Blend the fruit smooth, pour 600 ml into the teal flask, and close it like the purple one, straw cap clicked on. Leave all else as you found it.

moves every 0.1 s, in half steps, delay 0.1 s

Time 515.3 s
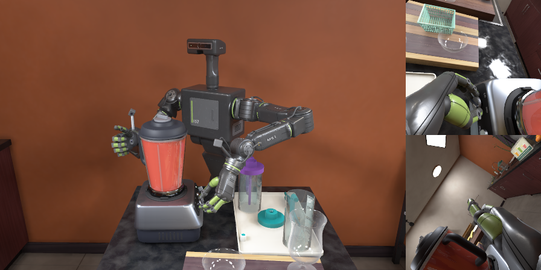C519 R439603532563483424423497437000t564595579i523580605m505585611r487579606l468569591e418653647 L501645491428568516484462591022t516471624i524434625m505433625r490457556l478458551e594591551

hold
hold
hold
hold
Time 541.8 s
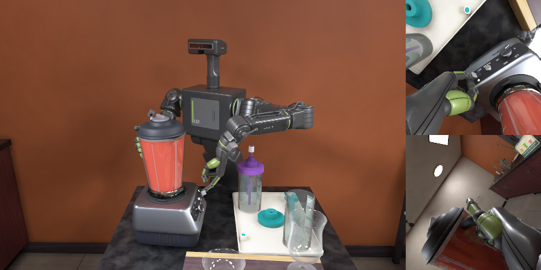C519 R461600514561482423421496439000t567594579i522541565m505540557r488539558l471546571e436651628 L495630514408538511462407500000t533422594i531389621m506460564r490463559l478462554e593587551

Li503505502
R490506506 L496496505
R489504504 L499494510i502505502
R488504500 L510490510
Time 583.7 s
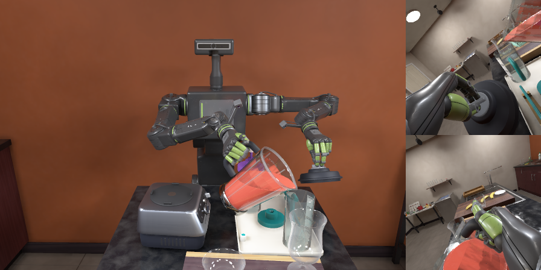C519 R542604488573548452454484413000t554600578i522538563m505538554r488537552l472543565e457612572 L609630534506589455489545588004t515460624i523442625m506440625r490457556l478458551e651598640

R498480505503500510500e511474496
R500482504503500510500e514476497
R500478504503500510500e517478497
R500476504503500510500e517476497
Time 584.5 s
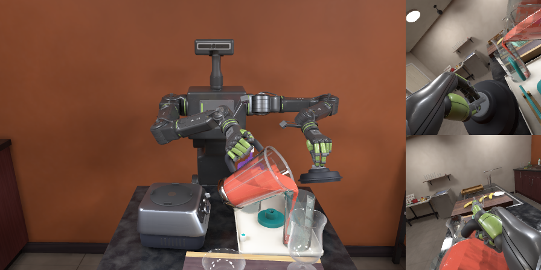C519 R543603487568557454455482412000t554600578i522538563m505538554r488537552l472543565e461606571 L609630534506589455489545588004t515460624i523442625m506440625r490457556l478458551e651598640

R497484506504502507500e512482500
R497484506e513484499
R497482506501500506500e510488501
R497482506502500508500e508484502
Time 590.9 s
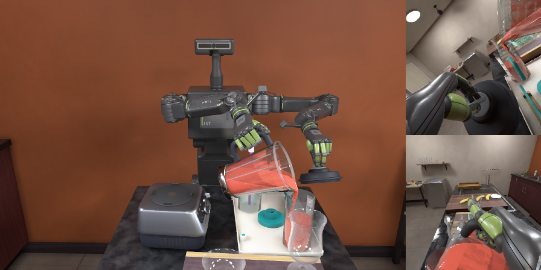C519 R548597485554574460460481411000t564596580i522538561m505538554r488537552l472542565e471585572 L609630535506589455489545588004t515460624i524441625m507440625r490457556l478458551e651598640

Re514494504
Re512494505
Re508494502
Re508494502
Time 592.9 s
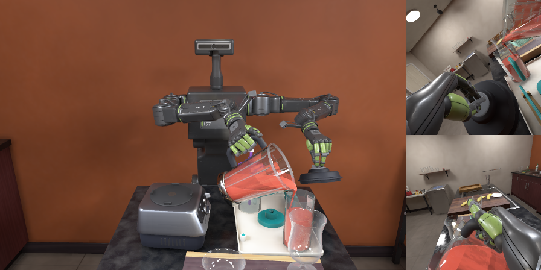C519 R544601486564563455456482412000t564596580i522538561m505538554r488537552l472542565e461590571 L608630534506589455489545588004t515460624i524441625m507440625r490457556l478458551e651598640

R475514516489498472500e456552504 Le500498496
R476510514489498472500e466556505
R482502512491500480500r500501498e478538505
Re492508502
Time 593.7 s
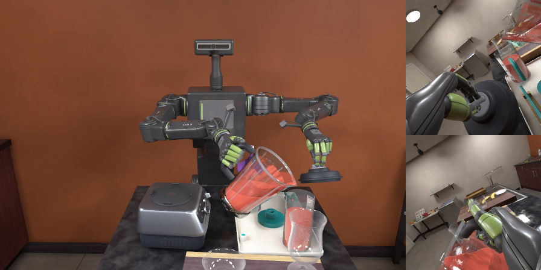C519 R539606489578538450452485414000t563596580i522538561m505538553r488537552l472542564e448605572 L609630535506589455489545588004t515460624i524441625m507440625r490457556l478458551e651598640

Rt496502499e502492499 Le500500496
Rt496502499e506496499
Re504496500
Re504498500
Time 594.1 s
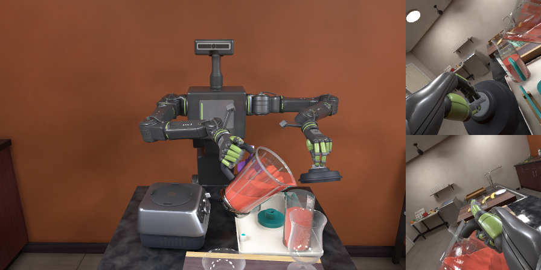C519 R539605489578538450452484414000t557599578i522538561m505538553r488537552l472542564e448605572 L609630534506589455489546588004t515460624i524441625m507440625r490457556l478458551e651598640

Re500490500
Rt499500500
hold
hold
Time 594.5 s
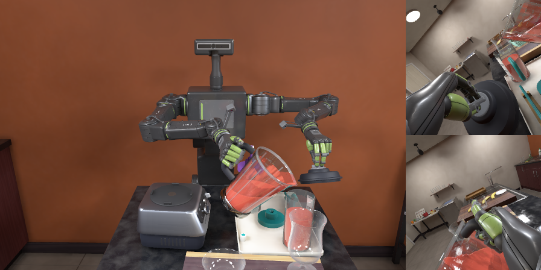C519 R539606489578538450452485414000t555600578i522538561m505538554r488537552l472542564e448605572 L609630535506589455489545589004t515460624i524441625m507440625r490457556l478458551e651598640

hold
hold
hold
hold
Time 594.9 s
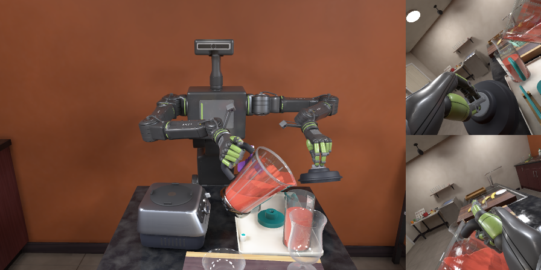C519 R539606489578538450452485414000t555600578i522538561m505538553r488537552l472542564e448605572 L609630535506589455489545588004t515460624i524441625m507440625r490457556l478458551e651598640

hold
hold
hold
hold
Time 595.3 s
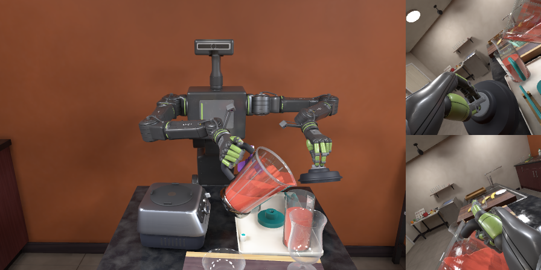C519 R539606489578538450452485414000t555600578i522538561m505538553r488537552l472542564e448605572 L609630535506589455489545588004t515460624i524441625m507440625r490457556l478458551e651598640

hold
hold
hold
hold
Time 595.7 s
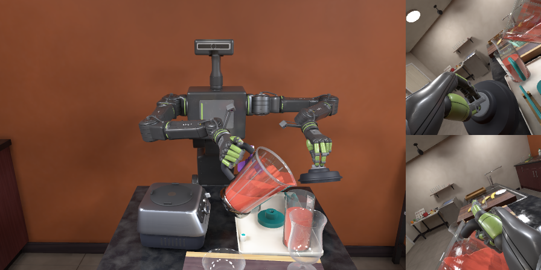C519 R539606489578538450452485414000t555600578i522538561m505538553r488537552l472542564e448605572 L609630535506589455489545588004t515460624i524441625m507440625r490457556l478458551e651598640

hold
hold
hold
hold
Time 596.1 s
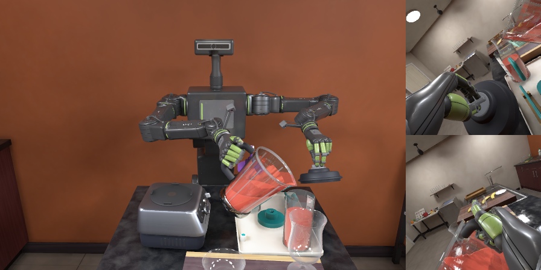C519 R539606489578538450452485414000t555600578i522538561m505538553r488537552l472542564e448605572 L609630535506589455489545588004t515460624i524441625m507440625r490457556l478458551e651598640

hold
hold
Lt501485495
hold
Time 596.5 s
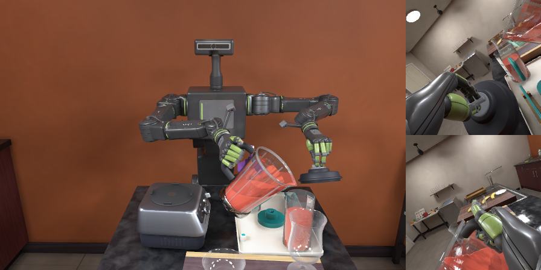C519 R539606489578538450452485414000t555600578i522538561m505538553r488537552l472542564e448605572 L609630535506589455489545588004t515460624i524441625m507440625r490457556l478458551e651598640

hold
hold
hold
hold
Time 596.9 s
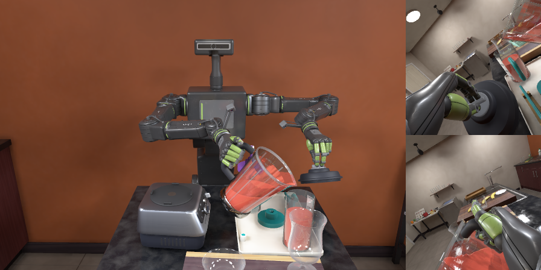C519 R539606489578538450452485414000t555600578i522538561m505538553r488537552l472542564e448605572 L609630535506589455489545588004t515460625i524442625m507440625r490457556l478458551e651598640

hold
hold
hold
hold
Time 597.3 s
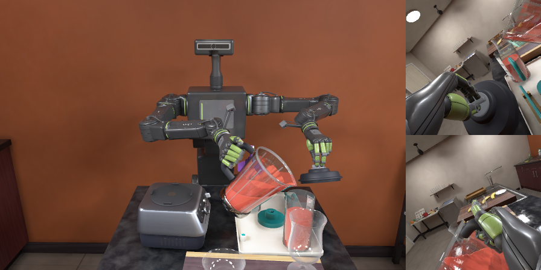C519 R539606489578538450452485414000t555600578i522538561m505538553r488537552l472542564e448605572 L609630535506589455489545588004t515460625i524442625m507440625r490457556l478458551e651598640

hold
hold
hold
hold
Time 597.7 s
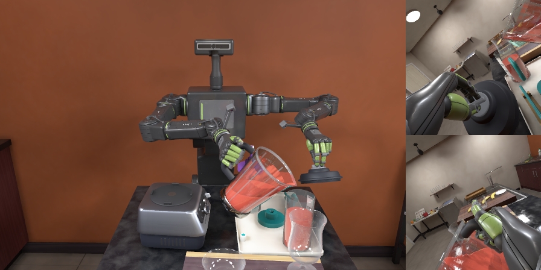C519 R539606489578538450452485414000t555600578i522538561m505538553r488537552l472542564e448605572 L609630535506589455489545588004t515460625i524442625m507440625r490457556l478458551e651598640

hold
hold
Lt503485494
hold
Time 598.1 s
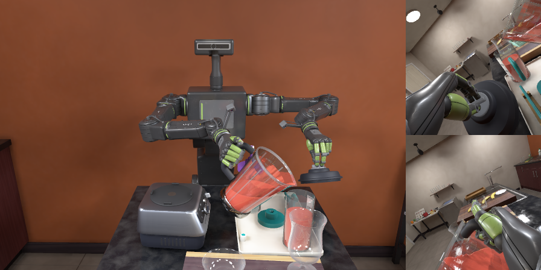C519 R539606489578538450452485414000t555600578i522538561m505538553r488537552l472542564e448605572 L609630535506589455489545588004t515460625i524442625m507440625r490457556l478458551e651598640

hold
hold
hold
hold
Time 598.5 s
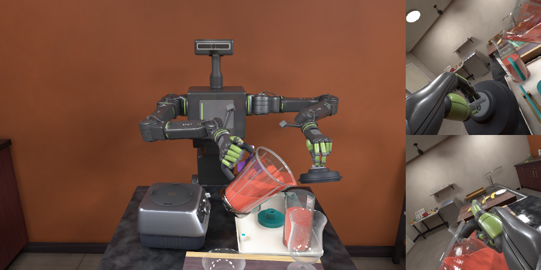C519 R539606489578538450452485414000t555600578i522538561m505538553r488537552l472542564e448605572 L609630535506589455489545588004t515460624i524442625m507440625r490457556l478458551e651598640

hold
hold
hold
hold
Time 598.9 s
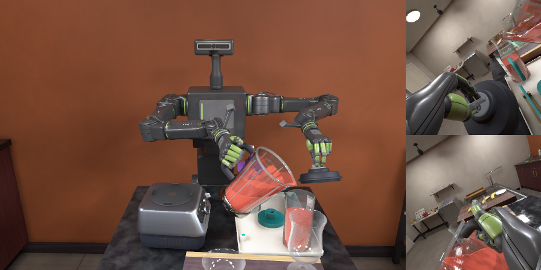C519 R539606489578538450452485414000t555600578i522538561m505538553r488537552l472542564e448605572 L609630535506589455489545588004t515460624i524442625m507440625r490457556l478458551e651598640

hold
hold
hold
hold
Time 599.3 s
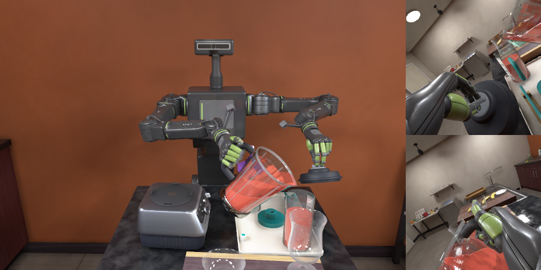C519 R539606489578538450452485414000t555600578i522538561m505538553r488537552l472542564e448605572 L609630535506589455489545588004t515460624i524442625m507440625r490457556l478458551e651598640

hold
hold
hold
hold
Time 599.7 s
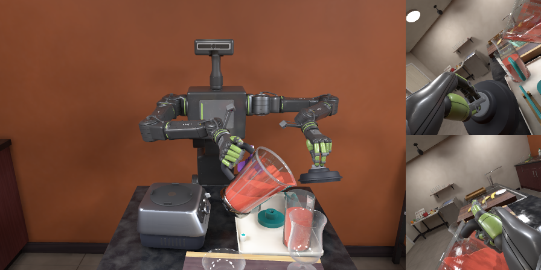C519 R539606489578538450452485414000t555600578i522538561m505538553r488537552l472542564e448605572 L609630535506589455489545588004t515460624i524442625m507440625r490457556l478458551e651598640

hold
hold
hold
hold
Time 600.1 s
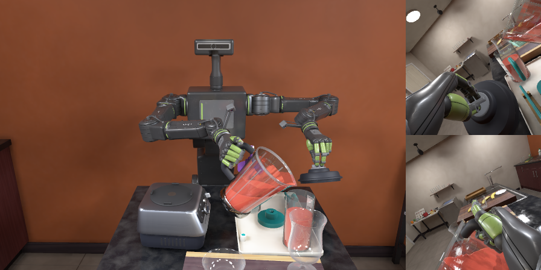C519 R539606489578538450452485414000t555600578i522538561m505538553r488537552l472542564e448605572 L609630535506589455489545588004t515460624i524442625m507440625r490457556l478458551e651598640

hold
hold
R502488503506500510500e514480497
R509484500509500520500e522456495
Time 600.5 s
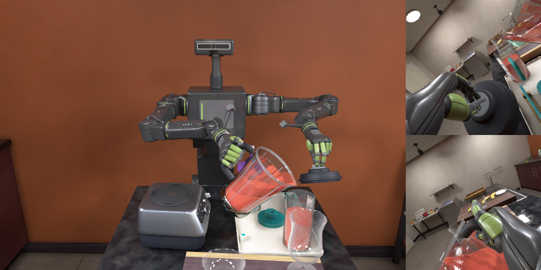C519 R539606489578538450452485414000t555600578i522538561m505538553r488537552l472542564e448605572 L609630535506589455489545588004t515460624i524442625m507440625r490457556l478458551e651598640

R515474498509500525500e534444495
R515470498511500528500e544446496 Le500498496
R517464497512500530500e552442499
R517466497513500532500e557446503
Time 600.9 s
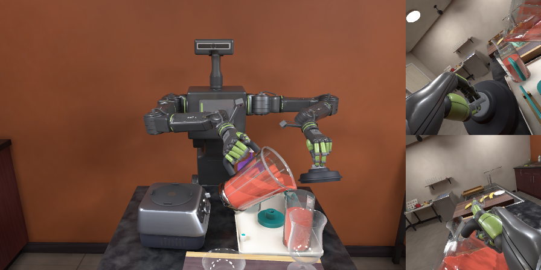C519 R542603487571553453455483413000t555600578i522538561m505538553r488537552l472542564e454596571 L609630534506589455489545588004t515460624i524442625m507440625r490457556l478458551e651598640

R517462497510500531500e563444506
R517462497509502529500e565454510
R513470499509502525500t502500501e563468511
R510472501508500518500t505498501l500500498e552472512
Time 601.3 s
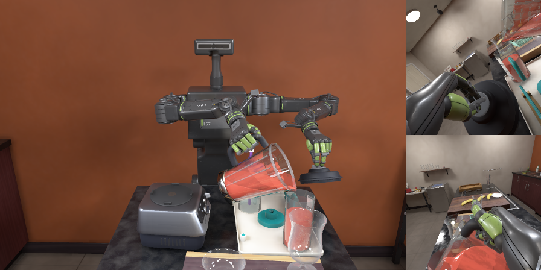C519 R546599485558569458458481411000t555600578i522537561m505538553r488537552l472542565e466586571 L609630535506589455489545588004t515460624i524442625m507440625r490457556l478458551e651598640

R503482505505500513500t506498501e538480511
R497482506503502510500t506497501e523490508
Re516496505
Re511492503
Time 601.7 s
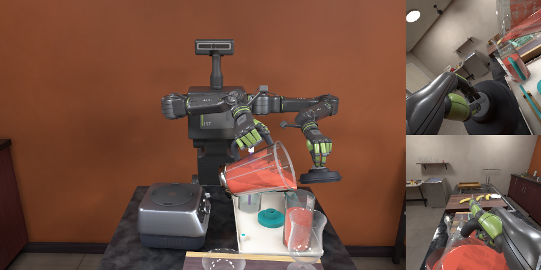C519 R549597485553575460459481411000t562597579i522538561m505538553r488537552l472542564e473583573 L609630535506589455489545588004t515460624i524442625m507440625r490457556l478458551e651598640

Re513498507
Re513494507
Re509492504
Re509494504
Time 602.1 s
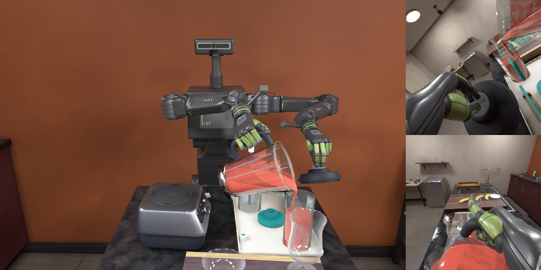C519 R548597485553575460459481411000t564596579i522538561m505538553r488537552l472542564e473583573 L609630534506589455489545589004t515460624i524442625m507440625r490457556l478458551e651598640

Re509496504
Re509496504
Re509496504
Re509496504
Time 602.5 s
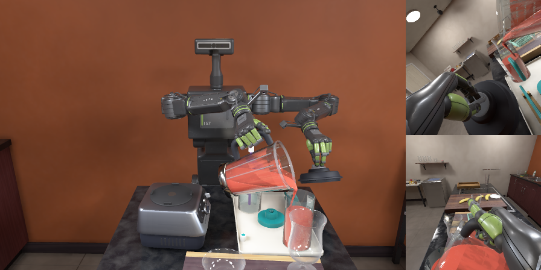C519 R549597485553575460459481411000t564596579i522538561m505538553r488537552l472542564e473582573 L609630535506589455489545588004t515460624i524442625m507440625r490457556l478458551e651597640

Re509496504
R495490507e512496505
Re509496504
Re509496504
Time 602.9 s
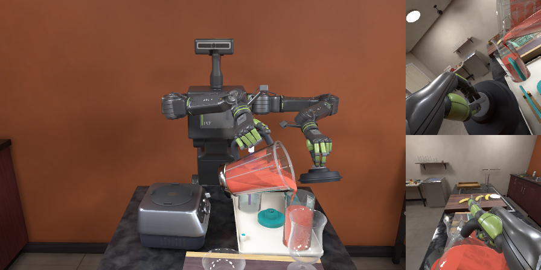C519 R548597485553575460459481411000t564596579i522538561m505538553r488537552l472542564e473582573 L609630535506589455489545588004t515460624i524442625m507440625r490457556l478458551e651597640

Re509496504
R492494507501500502500e502500503
R485500511497500495500e479506500
R476508514495500487500e459516496
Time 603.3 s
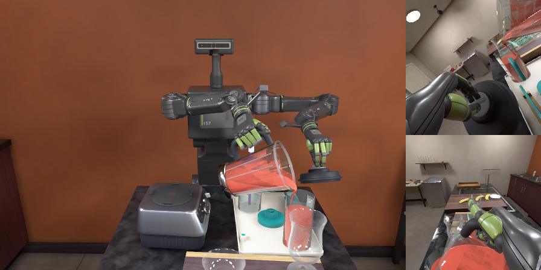C519 R548597485553574460459481411000t564596579i522538561m505538553r488537552l472542564e472583572 L609630535506589455489545588004t515460624i524442625m507440625r490457556l478458551e651597640

R469516515493500479500e444530494
R468518516490500474500e440542495
R470522517489500472500e443550497 Le502498499
R472518516488498470500e450552500
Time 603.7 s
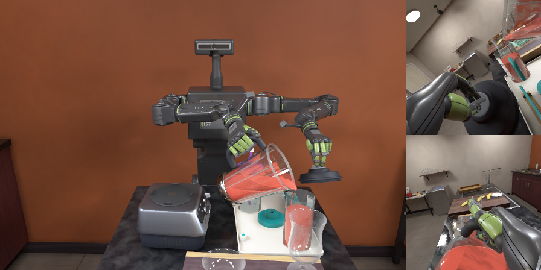C519 R544601486565561455456482412000t564596579i522538561m505538553r488536552l472542564e459590571 L608630535506589455489545588004t515460624i524442625m507440625r490457556l478458551e651598640

R473516517488498470500e455556505 Li498510496e500502496
R477508515490500474500e464546506
R485496511495500487500e486522503 Le500494496
Rt498501500e498502501
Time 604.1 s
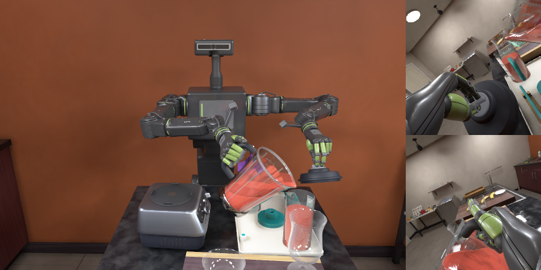C519 R539606488577540450452485414000t564596579i522538561m505538553r488536551l472542564e448602572 L609630534506589455489545588004t515460624i524442625m507440625r490457556l478458551e651599640

Rt497501500e504492500 Le500494496
Rt495502499e504498500
Re506496499
Rt496502499e504496500
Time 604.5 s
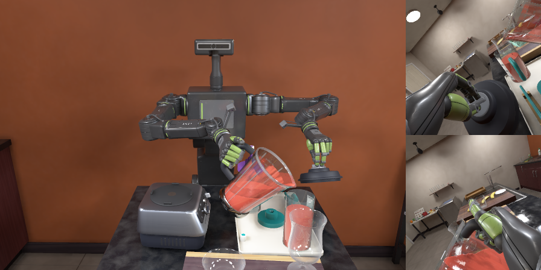C519 R539606489577539450452485414000t561597579i522538561m505538553r488536551l472542564e448603572 L609630535506589455489545588004t515460624i524442625m507440625r490457556l478458551e651598640

Re503492498 Le500502496
Rt497501500e503490498
Re502494499
Re503494498 Le500498496
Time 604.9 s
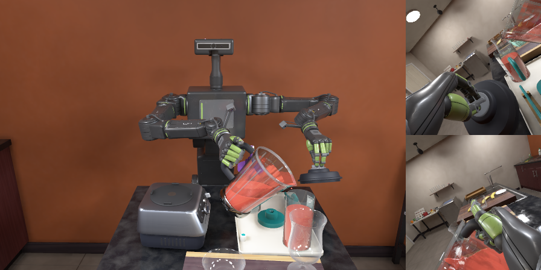C519 R539606489577539450452485414000t557599578i522537561m505538553r488536551l472542564e448603572 L608630535506589455489545589004t515460624i524442625m507440625r490457556l478458551e651598640

Re504498500
Rt499501499e506496499
Re504496500
Re503492498 Le500500496
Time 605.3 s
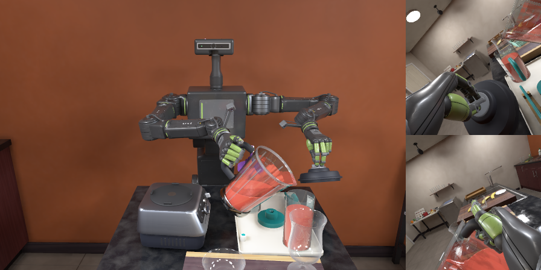C519 R539606489577539450452485414000t556599578i522538561m505538553r488536551l472542564e448604572 L609630535506589455489545588004t515460624i524442625m507440625r490457556l478458551e651598640

Re503490498
Re503494498
Re504496500
Rt499500500e504496500 Le500494496
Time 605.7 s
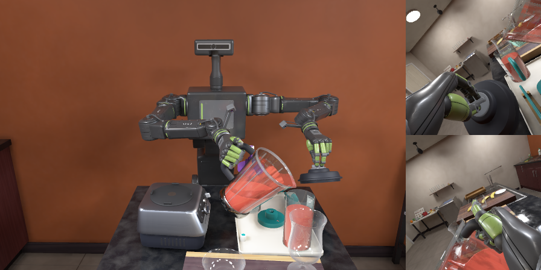C519 R539606489577539450452485414000t555600578i522538561m505538553r488536551l472542564e448603572 L609630534506589455489545588004t515460624i524442625m507440625r490457556l478458551e651598640

Re504494500
Re503496498 Le500504496
Re503490498
Rr500501498e502494499
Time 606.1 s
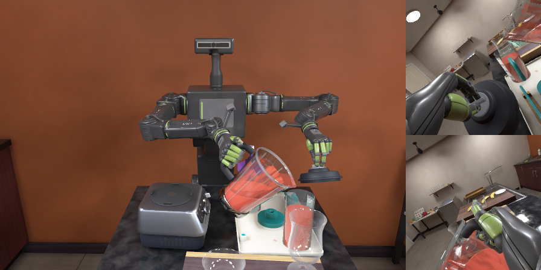C519 R538606488577539450452485414000t554600578i522538562m505538553r488536551l472542564e448603572 L609630534506589455489546588004t515460624i524442625m507440625r490457556l478458551e651597640

R497488506e503494498 Le500498496
Re504496500
Re506496499
Re504498500
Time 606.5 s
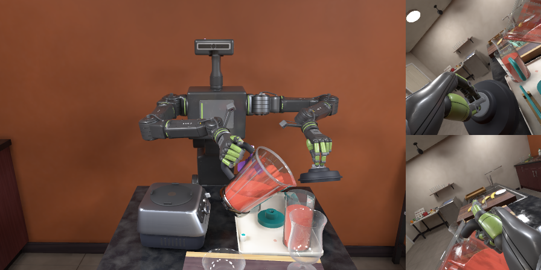C519 R539605489577539450452485414000t554600578i522538561m505538553r488536551l472542564e448603572 L609630535506589455489545588004t515460624i524442625m507440625r490457556l478458551e651598640

Re500492500
Re500490500
Re504498500
Re504496500
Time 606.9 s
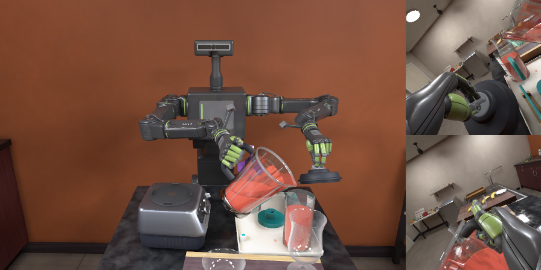C519 R539607489577539450452485414000t554600578i522537561m505538553r488536551l472542564e448603572 L609631535506589455489545589004t515460624i524442625m507440625r490457556l478458551e651599640

Re504496500
R496498505501500502500e502496499 Le500504496
Re500490500
Re502492499
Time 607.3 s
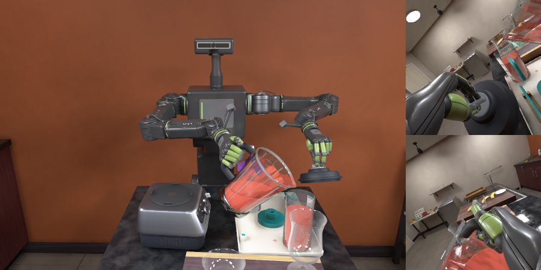C519 R539606489578538450452485414000t554600578i522538561m505538553r488536551l472542564e448603572 L609630534506589455489545588004t515460624i524442625m507440625r490457556l478458551e651597640

R496488505e504494500
hold
hold
hold
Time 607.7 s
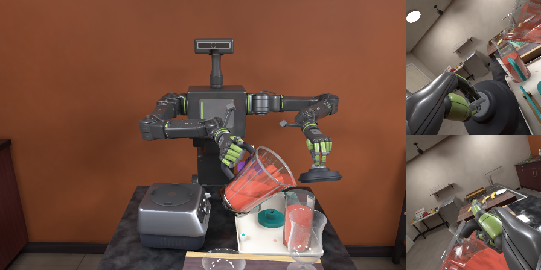C519 R539605489578538450452484414000t554600578i522538561m505538553r488536551l472542564e448603572 L609629535506589455489546588004t515460624i524442625m507440625r490457556l478458551e651597640

hold
hold
hold
hold
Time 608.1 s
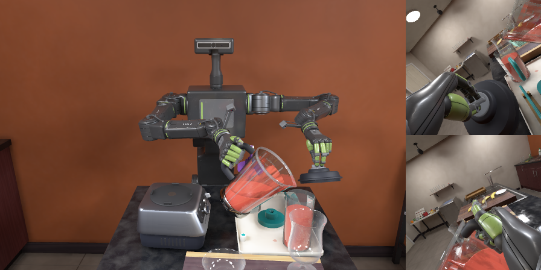C519 R539606489578539450452485414000t554600578i522538561m505538553r488536551l472542564e448604572 L609630534506589455489545588004t515460624i524442625m507440625r490457556l478458551e651597640

hold
hold
hold
hold
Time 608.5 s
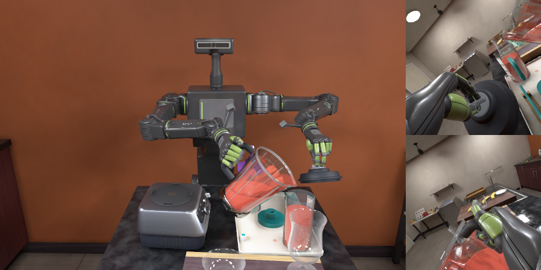C519 R539606489578539450452485414000t554600578i522537561m505538553r488536551l472542564e448604572 L609630535506589455489545588004t515460624i524442625m507440625r490457556l478458551e651597640

hold
hold
hold
hold
